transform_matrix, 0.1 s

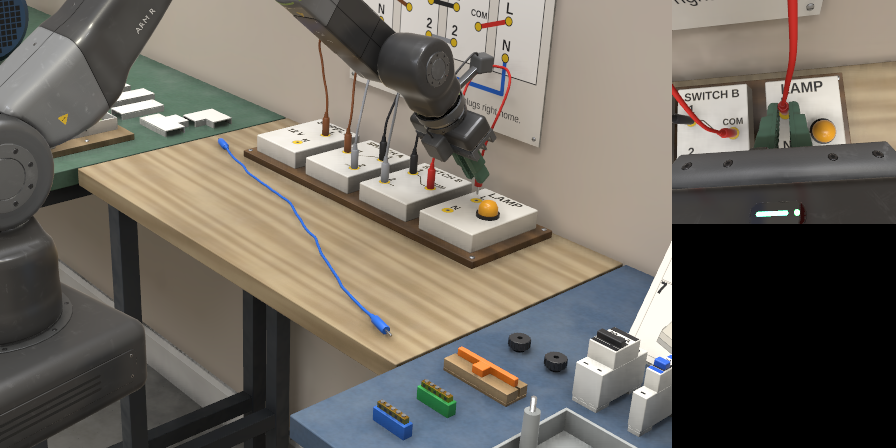R 755 -176 890, 58 -11 -81, -18 -98 0, 10. Base. Camera -528 -939 1473, 71 57 -41, 63 -77 3
matrix: 0.793 -0.185 0.580 0.755 -0.150 -0.983 -0.108 -0.176 0.590 -0.001 -0.807 0.890; gripper: 0.010
base: 0.000 0.000 0.000

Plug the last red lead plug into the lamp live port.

matrix: 0.794 -0.185 0.579 0.755 -0.150 -0.983 -0.108 -0.176 0.589 -0.001 -0.808 0.890; gripper: 0.000
